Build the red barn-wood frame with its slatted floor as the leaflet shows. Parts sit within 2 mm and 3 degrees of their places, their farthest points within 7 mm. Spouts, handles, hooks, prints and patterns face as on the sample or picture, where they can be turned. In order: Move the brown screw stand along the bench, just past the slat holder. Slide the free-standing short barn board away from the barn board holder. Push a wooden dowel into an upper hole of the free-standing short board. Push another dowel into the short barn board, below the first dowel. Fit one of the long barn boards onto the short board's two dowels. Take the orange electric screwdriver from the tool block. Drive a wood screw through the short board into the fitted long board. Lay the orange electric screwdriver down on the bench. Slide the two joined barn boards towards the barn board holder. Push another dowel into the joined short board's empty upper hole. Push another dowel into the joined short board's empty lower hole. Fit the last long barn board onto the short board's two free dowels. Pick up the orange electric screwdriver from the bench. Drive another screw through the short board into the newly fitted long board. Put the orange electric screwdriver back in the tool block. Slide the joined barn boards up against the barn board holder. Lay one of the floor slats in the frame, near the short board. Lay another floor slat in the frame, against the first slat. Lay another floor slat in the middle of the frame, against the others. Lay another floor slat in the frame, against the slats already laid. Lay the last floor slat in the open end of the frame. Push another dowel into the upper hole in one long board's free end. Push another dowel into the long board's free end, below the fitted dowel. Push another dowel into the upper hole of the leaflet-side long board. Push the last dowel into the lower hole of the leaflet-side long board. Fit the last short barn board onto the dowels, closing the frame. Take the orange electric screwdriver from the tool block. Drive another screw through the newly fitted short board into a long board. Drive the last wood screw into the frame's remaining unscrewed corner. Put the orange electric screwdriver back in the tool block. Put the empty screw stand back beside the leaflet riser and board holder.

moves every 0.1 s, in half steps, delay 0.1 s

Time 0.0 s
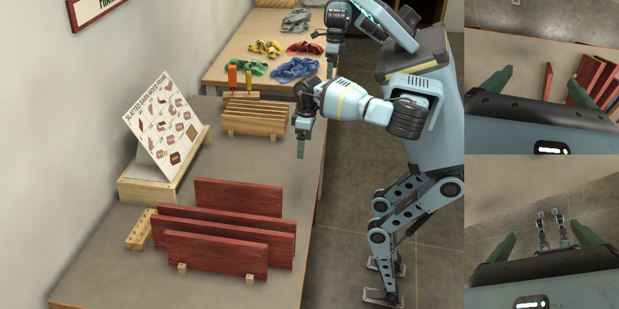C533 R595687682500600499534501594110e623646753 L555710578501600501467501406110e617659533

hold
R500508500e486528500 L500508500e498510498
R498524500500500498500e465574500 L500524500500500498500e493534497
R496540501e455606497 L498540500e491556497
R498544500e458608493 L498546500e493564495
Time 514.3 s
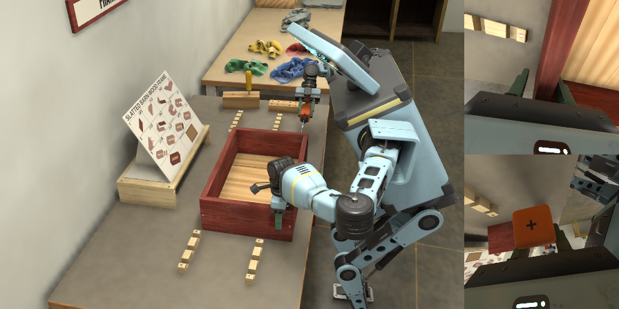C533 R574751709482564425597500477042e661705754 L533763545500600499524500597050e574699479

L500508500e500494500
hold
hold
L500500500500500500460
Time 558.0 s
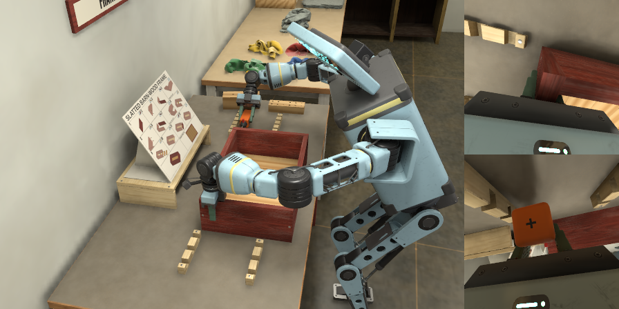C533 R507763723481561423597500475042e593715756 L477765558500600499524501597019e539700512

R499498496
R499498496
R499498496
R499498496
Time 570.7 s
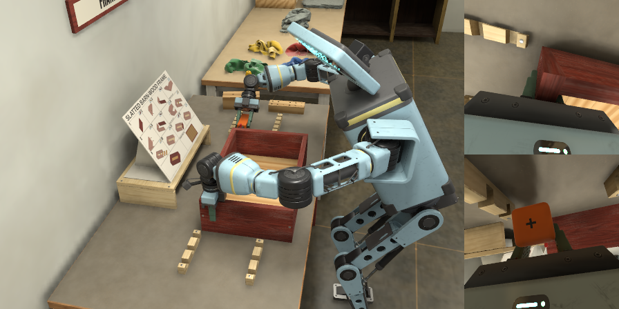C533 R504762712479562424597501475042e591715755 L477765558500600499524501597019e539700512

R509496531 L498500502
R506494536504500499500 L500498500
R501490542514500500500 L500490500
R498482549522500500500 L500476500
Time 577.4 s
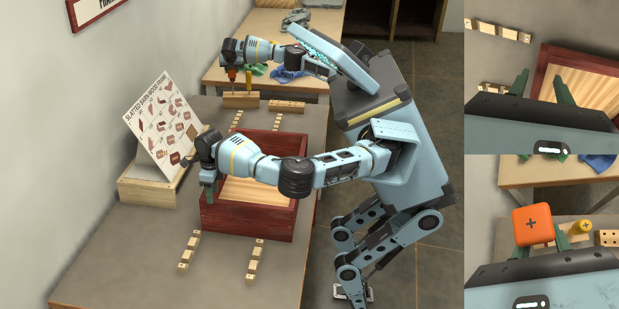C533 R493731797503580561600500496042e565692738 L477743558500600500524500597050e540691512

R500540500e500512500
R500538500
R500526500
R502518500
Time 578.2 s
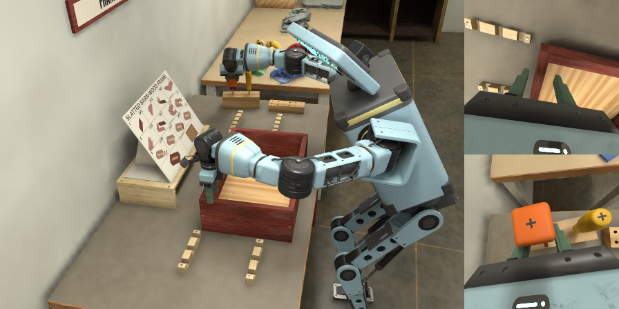C533 R493742797502580560600501495042e565697739 L477743558500600500524500597050e540691512

hold
hold
hold
hold
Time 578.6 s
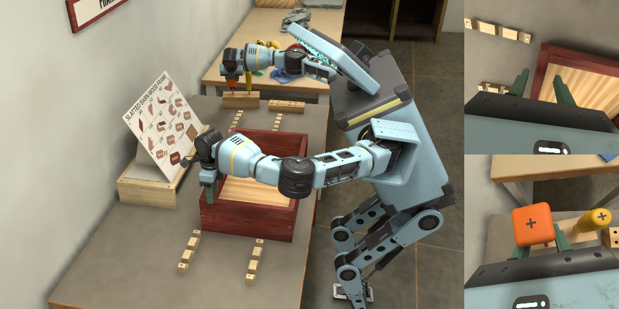C533 R493742797502579561600500496042e565697739 L477743558500600500524500597050e540691512

R502500500
R500500502498500500535
R500498502
hold
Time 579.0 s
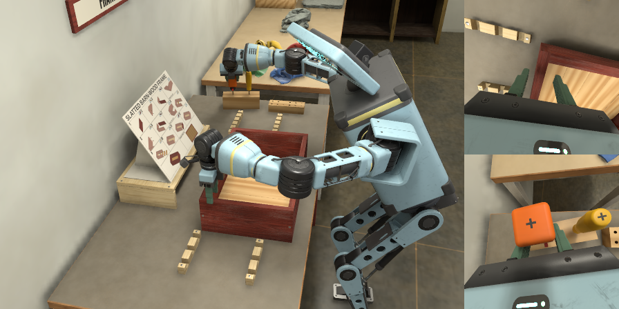C533 R493742797502580560600501495048e565697739 L477743558500600500524500597050e540691512

hold
hold
hold
hold
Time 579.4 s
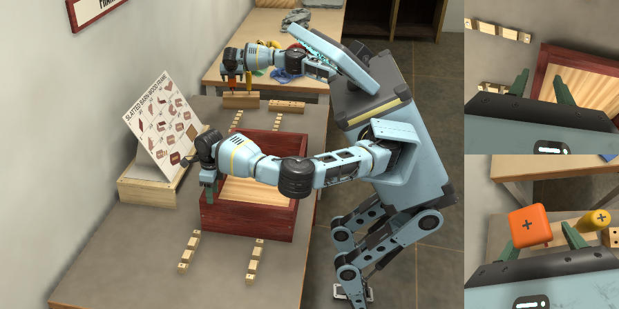C533 R493742797502580560600500496077e565697739 L477743558500600500524500597050e540691512

hold
R500500498
R499496496
R501488492
R501474482
R500464474
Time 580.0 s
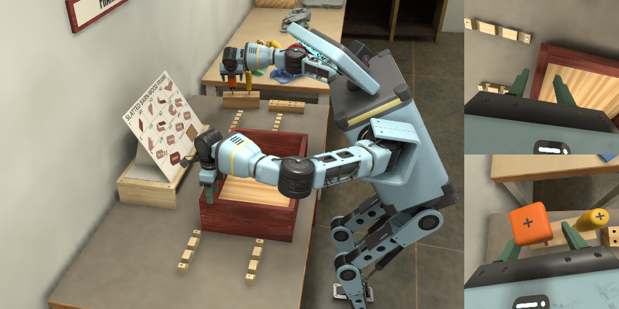C533 R493741796502580560600500496077e566696739 L477743558500600500524500597050e540691512

R498454466
R500450462
R502452463500498498500
R509462466497496494503
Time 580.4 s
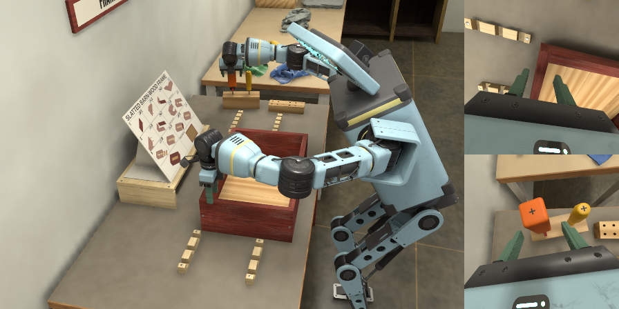C533 R493731789502580560600501496077e568692741 L477743558500600500524500597050e540691512

R524484476492488491500e526484520
R540504485488482488500e544492535
R552520494485476484500e551500540
R556528497483474483500
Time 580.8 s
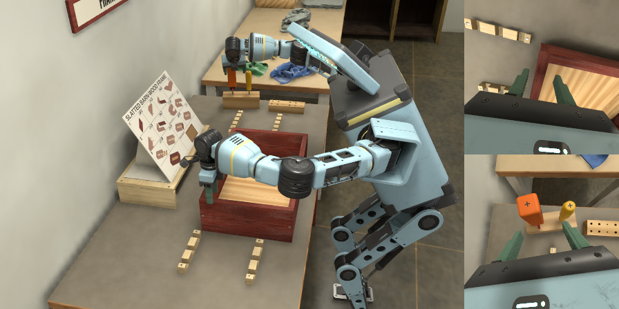C533 R498727783502583556600494504080e574688745 L477743558500600500524500597050e540691512

R559530499483472483500
R556530497483472484500
R556530497483472484500
R556528497484470486500
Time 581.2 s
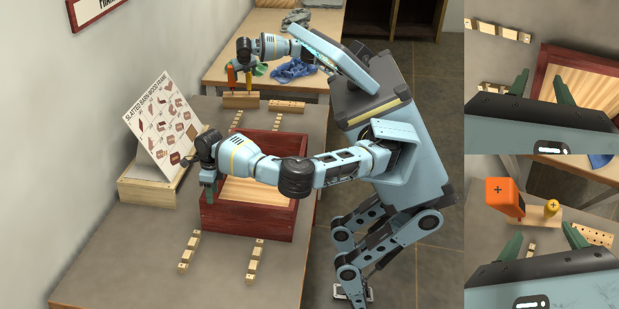C533 R510733782502589546595484527080e586691753 L477743558500600500524500597050e540691512

R556528497484470486500
R557530499484470486500
R556530497484470488500
R556528497484470490500
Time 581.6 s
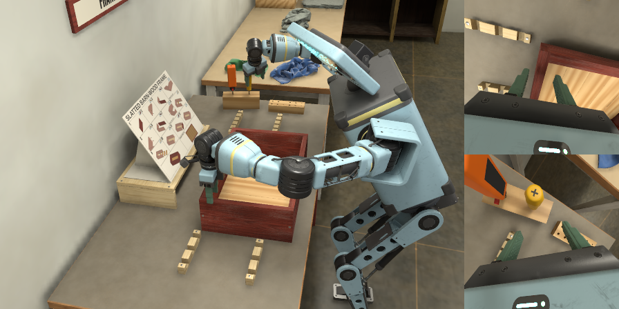C533 R523740782502593536584480550080e599694759 L477743558500600500524500597050e540691512

R556526497484470490500
R558528497482468491500
R558528497483468493500
R556528497485468492500
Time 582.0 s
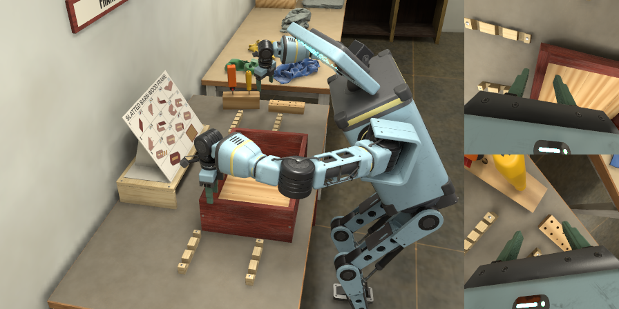C533 R535746781501597524568482571080e612697762 L477743558500600500524500597050e540691512

R556528497485468492500
R556526497483468495500
R556526497483468497500
R554526497486468498500
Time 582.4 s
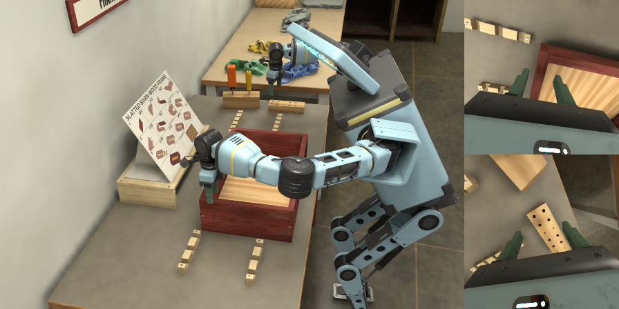C533 R548752780501599512547489587080e624700763 L477743558500600500524500597050e540691512

R548524498486472498500
R542520497488476498500
R530514497492484499500
R518508499496490501500
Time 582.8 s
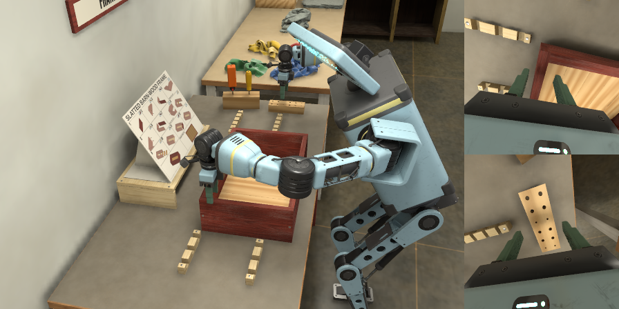C533 R559757779500600502527498596080e634701762 L477743558500600500524500597050e540691512

hold
hold
hold
hold
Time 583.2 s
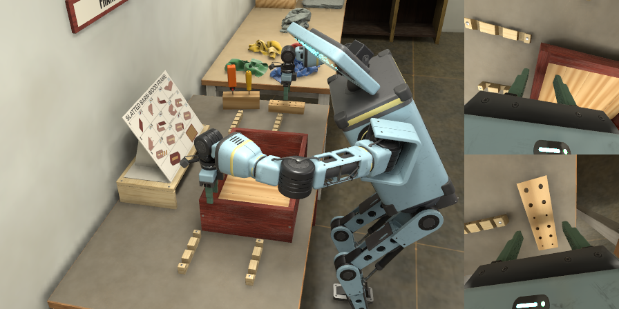C533 R561758779500600500523500597080e637701762 L477743558500600500524500597050e540691512

hold
hold
R498502500
hold
R500500500
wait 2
R500506500
